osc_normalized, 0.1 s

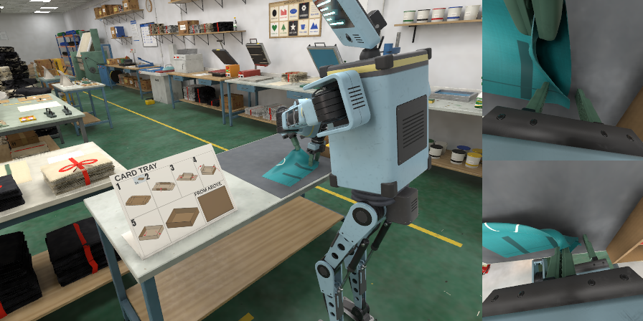R 431 -104 893, -53 -3 -85, 11 -99 -3, 2. L 353 -144 817, 10 6 -99, 11 -99 -5, 51. Base. Camera -525 1073 1474, 71 -58 -40, -64 -76 -5

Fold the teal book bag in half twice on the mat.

[0.000, 0.000, 0.000, 0.000, 0.000, 0.000, 0.92, -0.002, 0.012, -0.002, 0.006, 0.008, -0.001, 0.16, 0.000, 0.000, 0.000]
